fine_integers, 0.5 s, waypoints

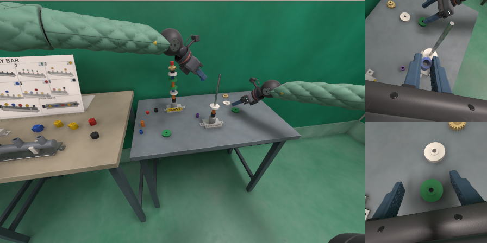R 831 -496 74, 63 33 -71, 46 -89 0, 76. L 748 -221 292, 17 -68 -71, -97 -24 0, 16. Camera 146 -20 546, 76 -13 -64, -18 -98 0
83111,-49646,7354,-26676,-6508,-11060,7600,74847,-22083,29221,19988,-15607,8220,1610

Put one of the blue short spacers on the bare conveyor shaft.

83196,-49585,7333,-26679,-6502,-11066,7600,73784,-29439,33019,19784,-15753,8191,663
